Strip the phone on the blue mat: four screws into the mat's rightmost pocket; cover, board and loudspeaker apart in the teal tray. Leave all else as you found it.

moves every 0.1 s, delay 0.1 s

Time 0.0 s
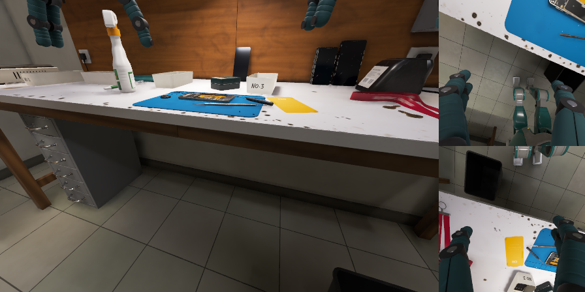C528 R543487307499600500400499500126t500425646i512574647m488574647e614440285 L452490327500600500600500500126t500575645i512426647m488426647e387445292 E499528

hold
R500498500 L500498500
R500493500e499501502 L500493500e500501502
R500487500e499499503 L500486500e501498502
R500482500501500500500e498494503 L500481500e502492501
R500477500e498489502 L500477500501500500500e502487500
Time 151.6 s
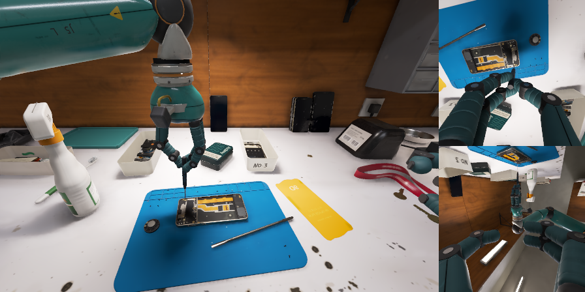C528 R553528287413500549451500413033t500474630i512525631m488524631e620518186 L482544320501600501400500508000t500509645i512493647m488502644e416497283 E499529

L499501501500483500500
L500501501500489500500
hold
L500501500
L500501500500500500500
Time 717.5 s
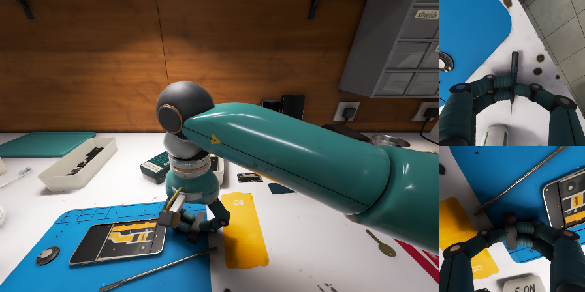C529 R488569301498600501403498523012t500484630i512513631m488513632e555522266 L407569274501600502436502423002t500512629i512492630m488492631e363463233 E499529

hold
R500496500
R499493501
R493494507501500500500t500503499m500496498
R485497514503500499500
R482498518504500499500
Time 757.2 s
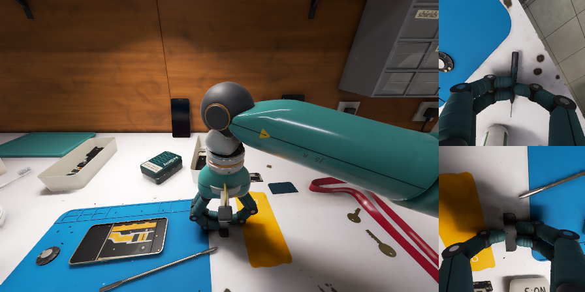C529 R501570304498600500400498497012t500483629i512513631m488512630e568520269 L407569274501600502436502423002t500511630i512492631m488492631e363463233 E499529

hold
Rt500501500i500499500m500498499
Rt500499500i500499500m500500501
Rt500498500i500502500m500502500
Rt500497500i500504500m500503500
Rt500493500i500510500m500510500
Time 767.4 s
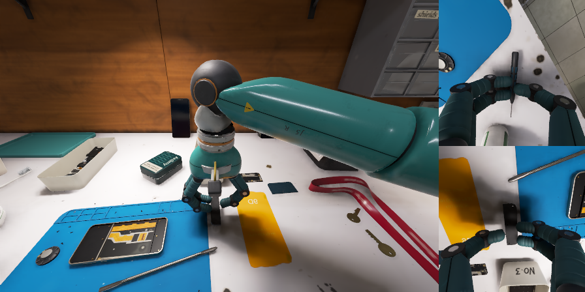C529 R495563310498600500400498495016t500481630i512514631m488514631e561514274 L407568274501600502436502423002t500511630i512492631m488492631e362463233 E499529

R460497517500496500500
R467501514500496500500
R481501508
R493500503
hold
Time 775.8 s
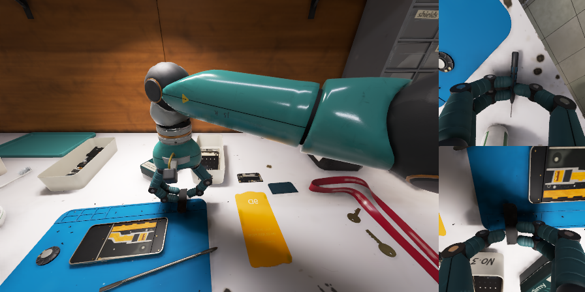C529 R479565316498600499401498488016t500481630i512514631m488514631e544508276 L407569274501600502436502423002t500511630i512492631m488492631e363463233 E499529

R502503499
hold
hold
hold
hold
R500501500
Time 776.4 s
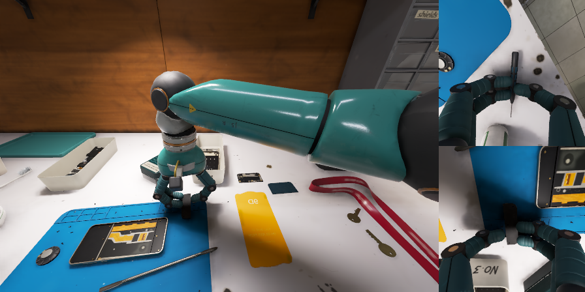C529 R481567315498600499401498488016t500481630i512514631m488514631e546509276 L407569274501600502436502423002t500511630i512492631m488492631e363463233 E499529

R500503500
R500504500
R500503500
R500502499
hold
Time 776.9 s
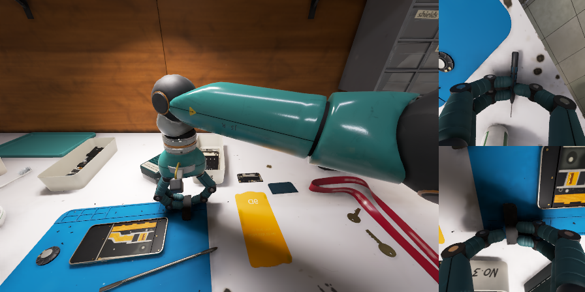C529 R481569315498600499401498488016t500481630i512514631m488514631e546510276 L407569274501600502436502423002t500511630i512492631m488492631e363463233 E499529

hold
Ri500498499m500498499
hold
Rm500499500
Rt500501500i500499500
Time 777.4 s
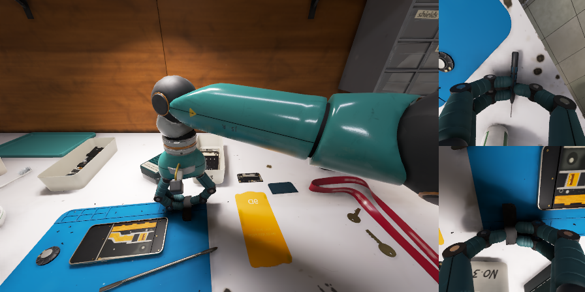C529 R481569315498600499401498488013t500483629i512513630m488513630e546510275 L407569274501600502436502423002t500511630i512492631m488492631e363463233 E499529

Rt500499500i500501500m500501500
Rt500498500i500503500m500503500
Rt500496500i500504500m500504500
Rt500495500i500508500m500507500
Rm500506500
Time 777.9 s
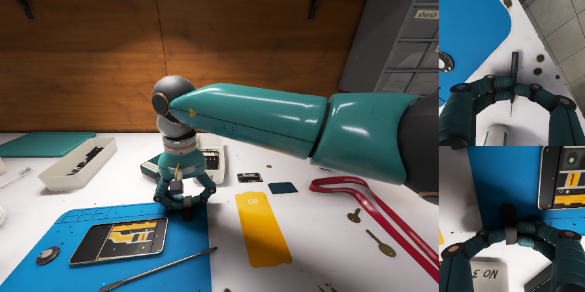C529 R481569315498600499401498488017t500481629i512515631m488515630e546510275 L407569274501600502436502423002t500511630i512492631m488492631e363463233 E499529

hold
hold
hold
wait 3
R500498500
R500497500
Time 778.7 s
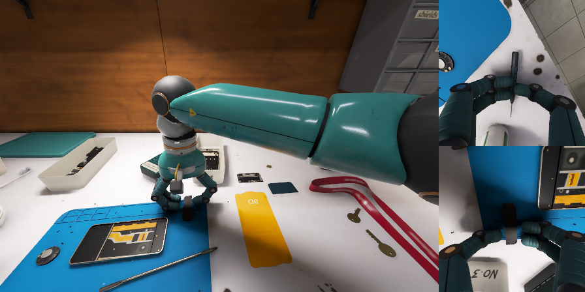C529 R481569315498600499401498488027t500478629i512522631m488521631e546510275 L407569274501600502436502423002t500511630i512492631m488492631e363463233 E499529

hold
hold
hold
R501500496
R501500492501500500500
R501500490
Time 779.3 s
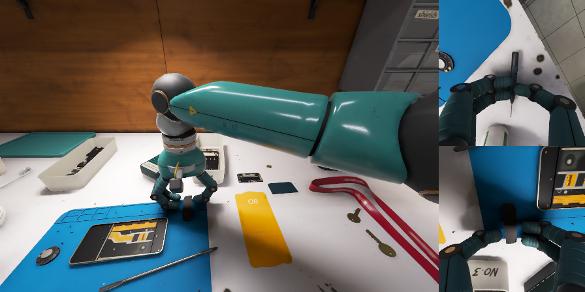C529 R481568314498600499401498488027t500478629i512522631m488521631e546510275 L407569274501600502436502423002t500511630i512492631m488492631e363463233 E499529

R501500491
R501501495
R500503498
hold
hold
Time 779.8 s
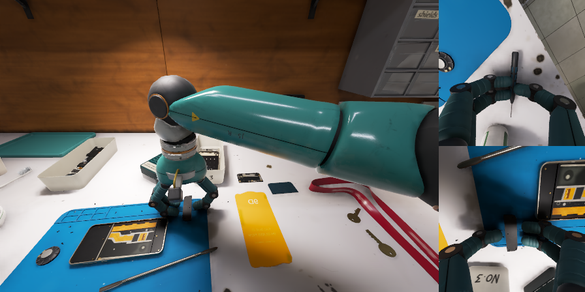C529 R482569311498600500401498488027t500478629i512522631m488521631e548512274 L407569274501600502436502423002t500511630i512492631m488492631e363463233 E499529

hold
Rt500506500i500495500m500495500
hold
Ri500495500m500495500
Rt500503500i500495500m500495500
Ri500495500m500495500
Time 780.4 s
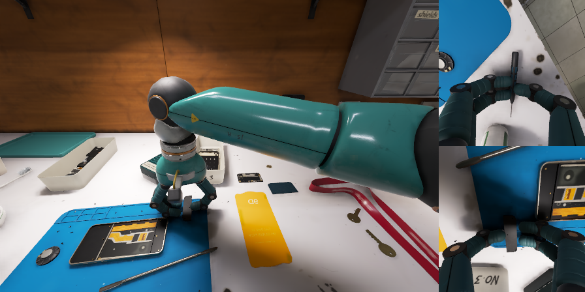C529 R481569311498600500401498488017t500483629i512517631m488517631e548512274 L407569274501600502436502423002t500511630i512492631m488492631e363463233 E499529

Rt500502500i500495500m500495500
Rt500503500i500495500m500495500
Rt500500499i500499499m500499499
Rt500502498i500499498m500498498
hold
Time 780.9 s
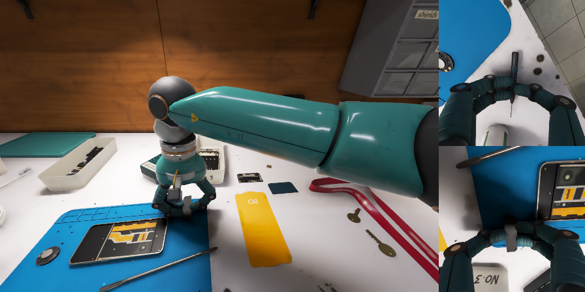C529 R481569311498600500401498488012t500484630i512513631m488513632e548512274 L407569274501600502436502423002t500511630i512492631m488492631e363463233 E499529

Rt500504498i500498499m500497499
hold
hold
hold
hold
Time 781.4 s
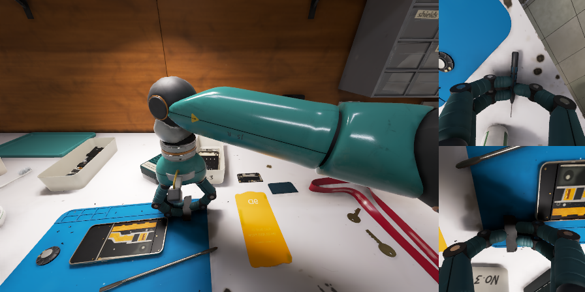C529 R481569311498600500401498488012t500484630i512513631m488513631e548512274 L407569274501600502436502423002t500511630i512492631m488492631e363463233 E499529

hold
hold
Li500506496m500504498
hold
hold
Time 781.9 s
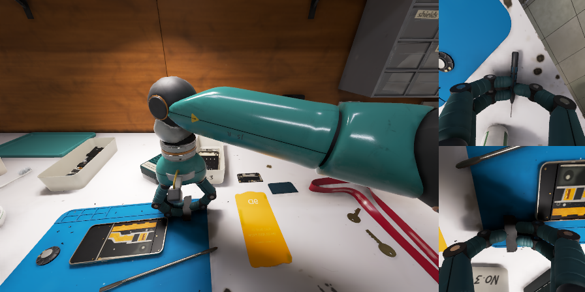C529 R481569311498600500401498488012t500484630i512513631m488513631e548512274 L407569274501600502436502423002t500511630i512492631m488492631e363463233 E499529

hold
hold
hold
hold
hold
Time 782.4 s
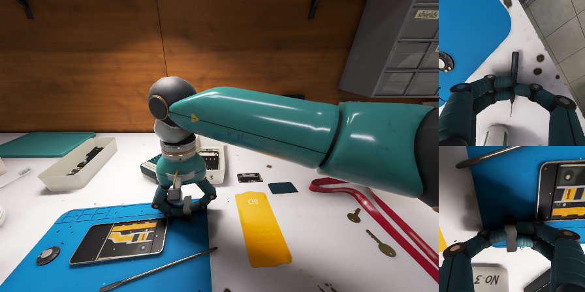C529 R481569311498600500401498488012t500484630i512513631m488513631e548512274 L407569274501600502436502423002t500511630i512492631m488492631e363463233 E499529

hold
hold
hold
R500499500
R500497500
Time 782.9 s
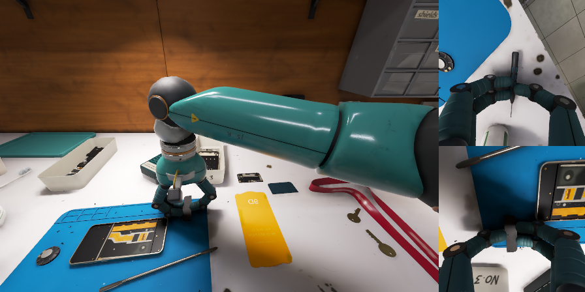C529 R481569311498600500401498488012t500484630i512513631m488513631e548512274 L407569274501600502436502423002t500511630i512492631m488492631e363463233 E499529

R502497501
R504499501
R506500501
R508500502
R509500503
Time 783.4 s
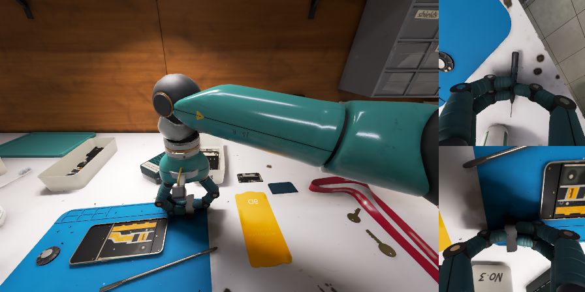C529 R483568311498600500401498488012t500484630i512513631m488513631e550512275 L407569274501600502436502423002t500511630i512492631m488492631e363463233 E499529

R508500502
R506500499
R505500497
R505500496
R505501496
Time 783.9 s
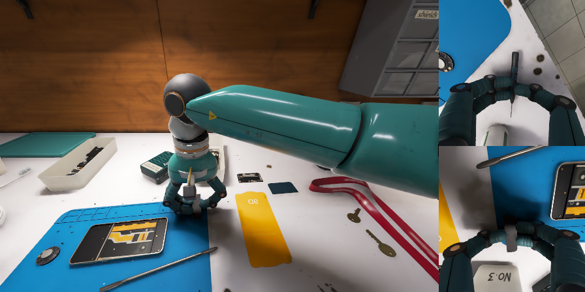C529 R487568311498600500401498488012t500484630i512513631m488513631e553513274 L407569274501600502436502423002t500511630i512492631m488492631e363463233 E499529

R503501495
R501500495
R501499495
R501500495
R501500495
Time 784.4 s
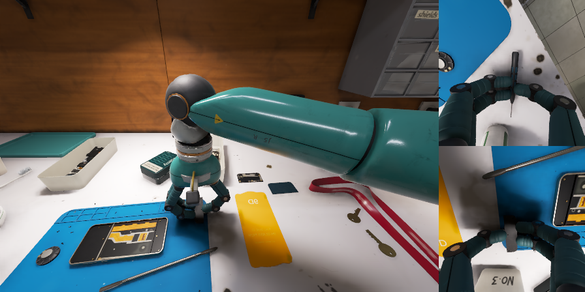C529 R488568308498600500401498488012t500484630i512513631m488513631e556514274 L407569274501600502436502423002t500511630i512492631m488492631e363463233 E499529

R501500495
hold
hold
hold
R510493508500493500500
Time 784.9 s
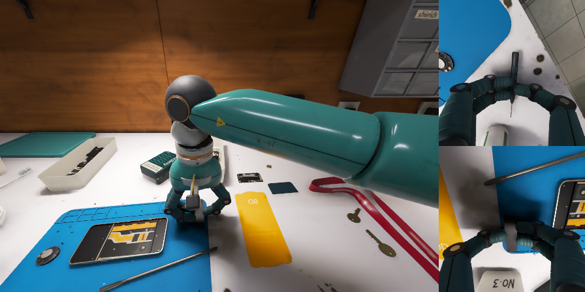C529 R489568307498600500401498488012t500484630i512513631m488513631e557515273 L407569274501600502436502423002t500511630i512492631m488492631e363463233 E499529

R520487516500486500500
R524490520499483500500
R522498518499484500500
R514501511500490500500
hold
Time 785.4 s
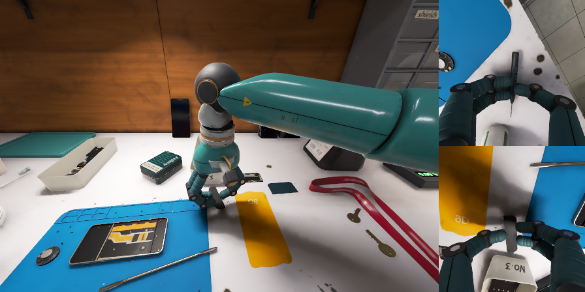C529 R499565315498600499407498465012t500484630i512513631m488513631e563510276 L407569274501600502436502423002t500511630i512492631m488492631e363463233 E499529

hold
Ri500498500m500496498
R501501499
R507505493500501500500
R513510487
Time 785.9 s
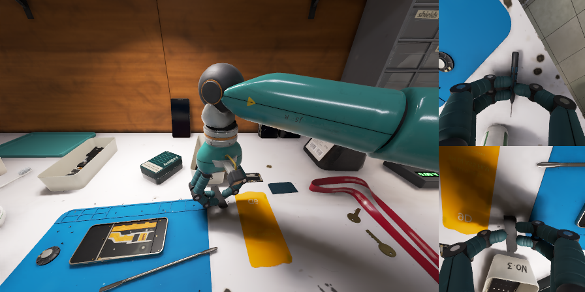C529 R499565315498600499407498463012t500484630i512513631m488513631e564510277 L407569274501600502436502423002t500511630i512492631m488492631e363463233 E499529

R510510489499501500500
R503507496
R500504500
hold
hold
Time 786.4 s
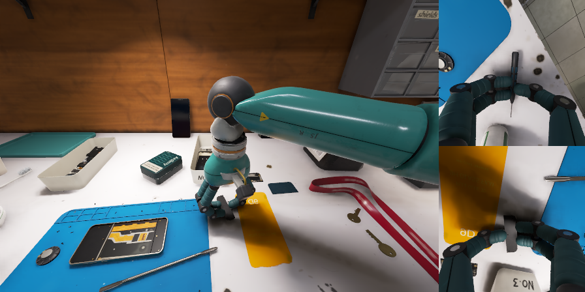C529 R503569311498600499406498465012t500484630i512513631m488513631e569513274 L407569274501600502436502423002t500511630i512492631m488492631e363463233 E499529

hold
R500501500
R500502500
R500503500
R500504500
R500504500
R500500500
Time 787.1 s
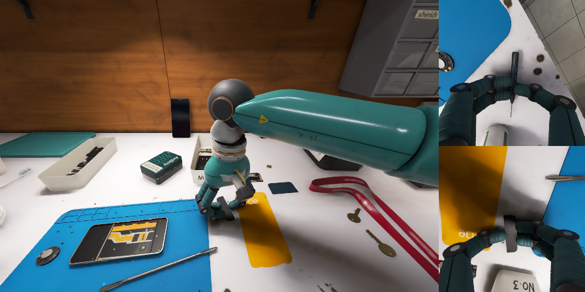C529 R503570311498600499406497465012t500484630i512513631m488513631e568513274 L407568274501600502436502423002t500511630i512492631m488492631e363463233 E499529

hold
hold
hold
hold
hold
Rt500502499m500498498
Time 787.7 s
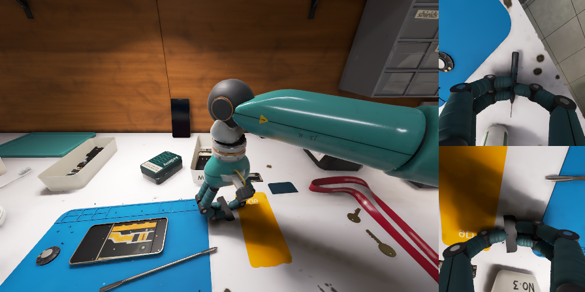C529 R503570311498600499406498465012t500484630i512513631m488513631e568513274 L407569274501600502436502423002t500511630i512492631m488492631e363463233 E499529

Rt500501500i500499500m500499500
Rt500499500i500501500m500501500
Rt500497500i500503500m500503500
Rt500495500i500505500m500505500
Rt500491500i500510500m500510500
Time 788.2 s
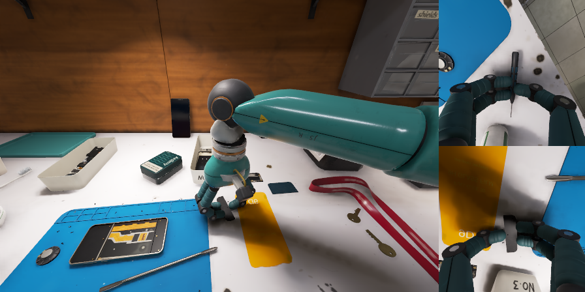C529 R503570311498600499406498465015t500482630i512514631m488514631e568513274 L407569274501600502436502423002t500511630i512492631m488492631e363463233 E499529

Rt500494500
hold
hold
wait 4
R500499500
R500498502
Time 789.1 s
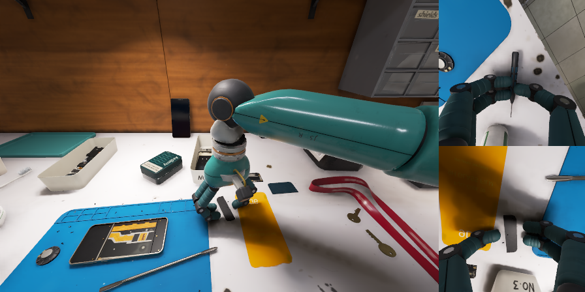C529 R503570311498600499406498465032t500475630i512524631m488524631e568513274 L407569274501600502436502423002t500511630i512492631m488492631e363463233 E499529

R499498506
R498499508
R497499509
R498499508
hold
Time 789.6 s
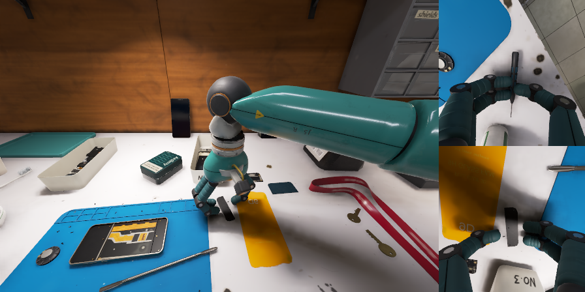C529 R502569314498600499406498465032t500475630i512524631m488524631e567512275 L407569274501600502436502423002t500511630i512492631m488492631e363463233 E499529

R500500501
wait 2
R500501500
R500502500
R500503500
R500503500
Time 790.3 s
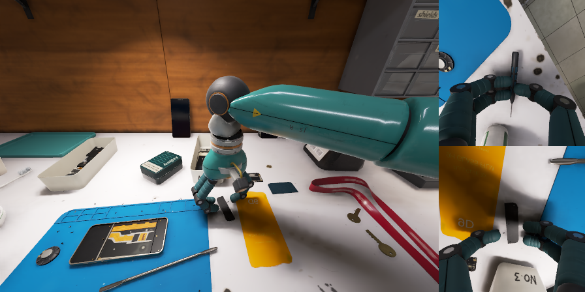C529 R502569315498600499406497465032t500475630i512524631m488524631e566512275 L407569274501600502436502423002t500511630i512492631m488492631e363463233 E499529

R500503500
R500503500
R500500500
Ri500500499
hold
Rt500501500
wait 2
Rt500502500i500498501m500497500
Rt500505500i500496501m500495500
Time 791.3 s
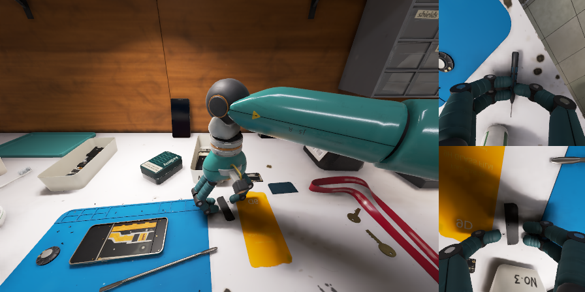C529 R502570315498600499406498465030t500476629i512523630m488524631e566512275 L407569274501600502436502423002t500511630i512492631m488492631e363463233 E499529

Ri500495500m500495500
Ri500495500m500495500
Rt500502500i500495500m500495500
Rt500502500i500495500m500495500
Rt500503500i500495500m500495500
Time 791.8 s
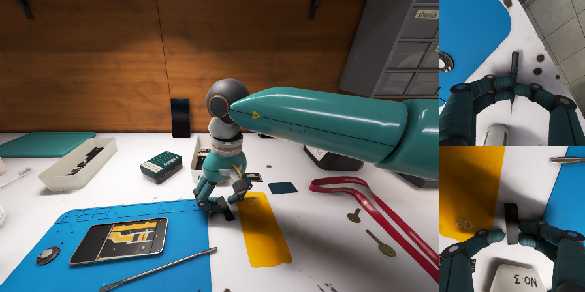C529 R502570315498600499406498465019t500481630i512517631m488516631e566512275 L407569274501600502436502423002t500511630i512492631m488492631e363463233 E499529

Rt500503500i500495500m500495500
Rt500500499i500499499m500499499
Rt500501498m500499498
hold
Rt500504499i500498500m500497500 Li500505497
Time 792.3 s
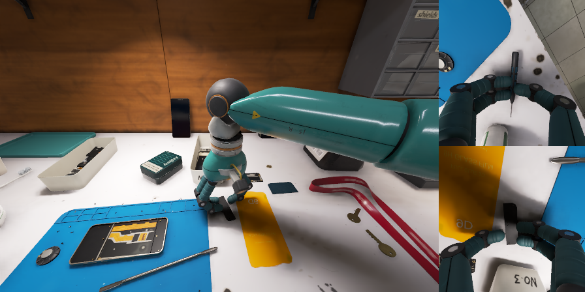C529 R502570315498600499406498465016t500481629i512514630m488514630e566512275 L407569274501600502436502423002t500511630i512492631m488492631e363463233 E499529

Rt500503499i500498500m500497500
hold
hold
hold
hold
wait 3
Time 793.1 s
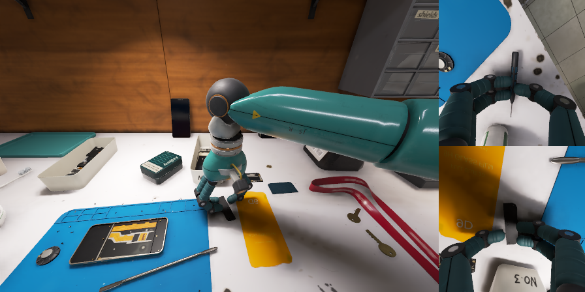C529 R502570315498600499406497465016t500481630i512514631m488514631e566512275 L407569274501600502436502423002t500511630i512492631m488492631e363463233 E499529

hold
hold
hold
hold
hold
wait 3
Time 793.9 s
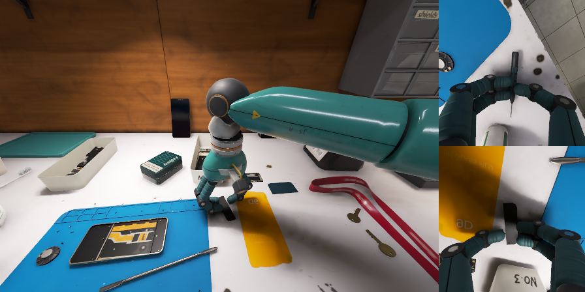C529 R502570315498600499406497465016t500481630i512514631m488514631e566512275 L407569274501600502436502423002t500511630i512492631m488492631e363463233 E499529

hold
hold
hold
hold
hold
hold
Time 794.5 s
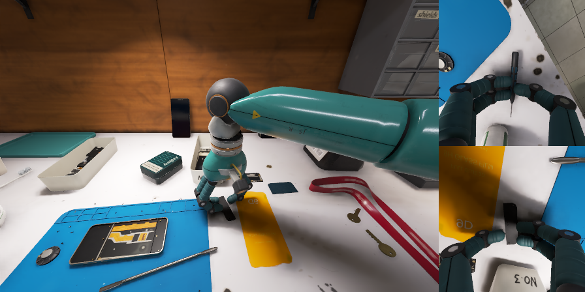C529 R502570315498600499406497465016t500481630i512514631m488514631e566512275 L407569274501600502436502423002t500511630i512492631m488492631e363463233 E499529

hold
hold
hold
hold
hold
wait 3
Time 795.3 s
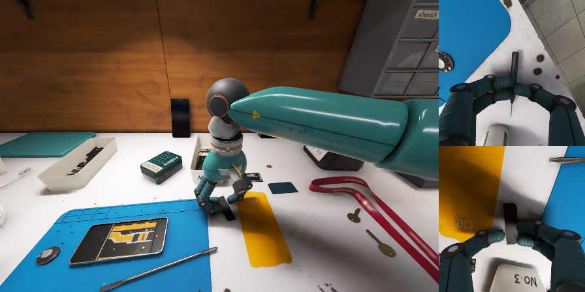C529 R502570315498600499406497465016t500481630i512514631m488514631e566512275 L407569274501600502436502423002t500511630i512492631m488492631e363463233 E499529

hold
hold
hold
hold
hold
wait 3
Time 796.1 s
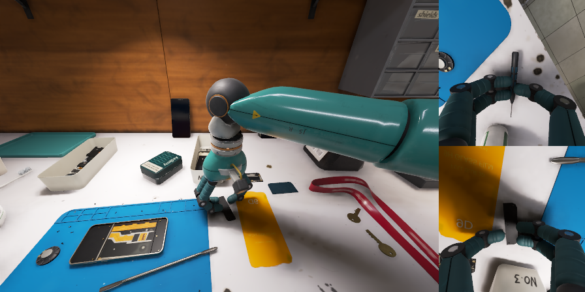C529 R502570315498600499406497465016t500481630i512514631m488514631e566512275 L407569274501600502436502423002t500511630i512492631m488492631e363463233 E499529

hold
hold
hold
hold
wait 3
R500498500
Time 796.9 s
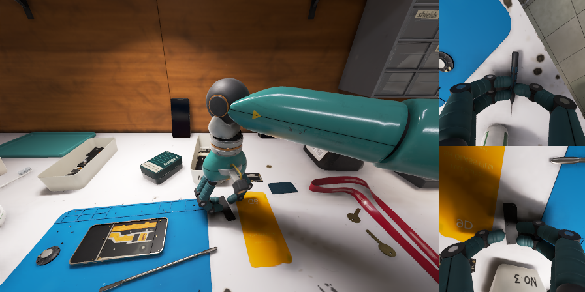C529 R502570315498600499406497465016t500481630i512514631m488514631e566512275 L407569274501600502436502423002t500511630i512492631m488492631e363463233 E499529

R500494500
R500489500
R500486500
R500491500
R500497500
